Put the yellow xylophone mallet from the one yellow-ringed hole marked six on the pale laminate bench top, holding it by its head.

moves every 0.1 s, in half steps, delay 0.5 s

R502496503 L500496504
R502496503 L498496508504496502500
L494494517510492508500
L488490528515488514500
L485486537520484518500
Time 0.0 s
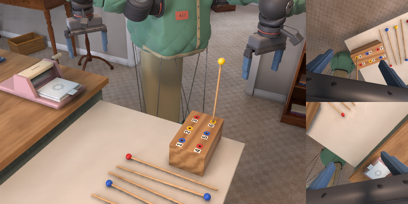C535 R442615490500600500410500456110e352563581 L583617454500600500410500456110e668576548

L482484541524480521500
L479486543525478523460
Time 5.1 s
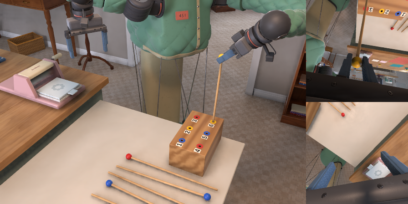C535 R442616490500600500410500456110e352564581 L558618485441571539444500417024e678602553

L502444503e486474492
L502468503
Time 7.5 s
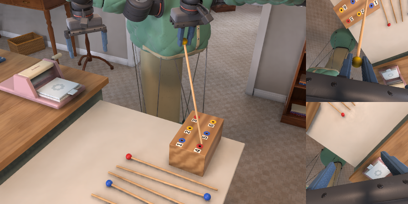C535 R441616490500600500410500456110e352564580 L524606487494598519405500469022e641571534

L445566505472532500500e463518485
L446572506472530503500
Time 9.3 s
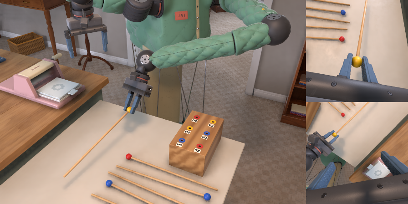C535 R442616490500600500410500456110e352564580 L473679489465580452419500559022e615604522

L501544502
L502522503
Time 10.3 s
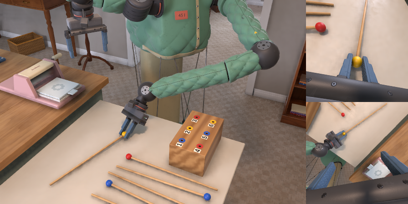C535 R442616491500600500410500456110e352564580 L466712490451572450428500570022e612632525

L501496502
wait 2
L501498502
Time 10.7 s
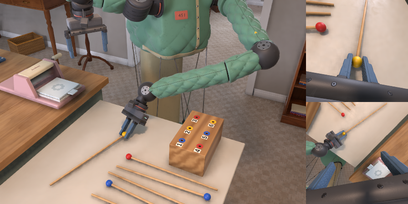C535 R442616490500600500410500456110e352564580 L466712490451572450428500570022e612632525

L501502502
L499506503
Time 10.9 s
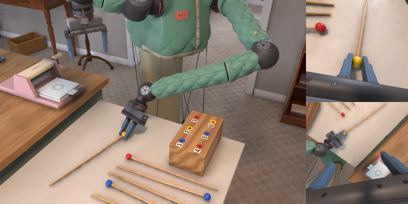C535 R442616490500600500410500456110e352564580 L465712489452572450428500570022e611632525

L500508504
L502508503
L502508503
L501496502
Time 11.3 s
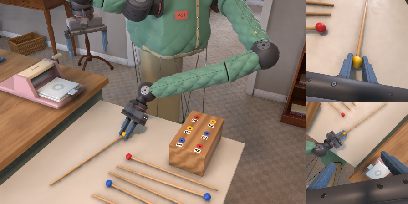C535 R442616490500600500410500456110e352564580 L465712489452572450428500570022e612632525

hold
hold
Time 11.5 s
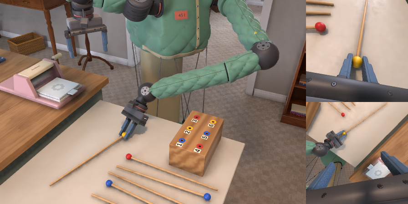C535 R442616490500600500410500456110e352564580 L465713489451572450428500570022e612633525

hold
hold
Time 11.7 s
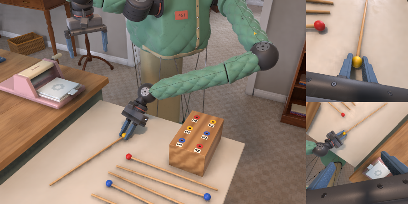C535 R442616490500600500410500456110e352564580 L465714489451572450428500570022e611634525

hold
L502496503500500500524
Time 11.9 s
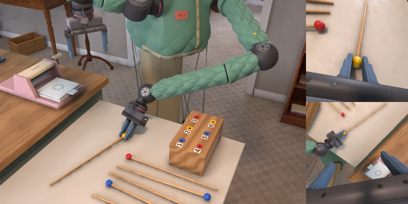C535 R442615491500600500410500456110e352564580 L466714490451572450428500570022e611633525

hold
hold
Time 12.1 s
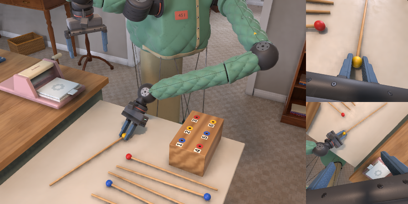C535 R442616490500600500410500456110e352564580 L465714489452572450428500570022e611633525

L499498503
L499498503500500500525
L502486503
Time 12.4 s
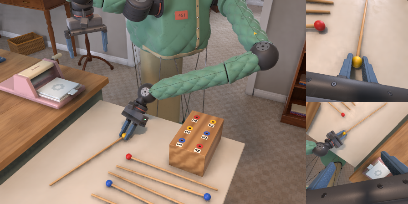C535 R442616490500600500410500456110e352564580 L465714489452572450428500570022e611633525

L506466506499500498540
L508440509497500499539
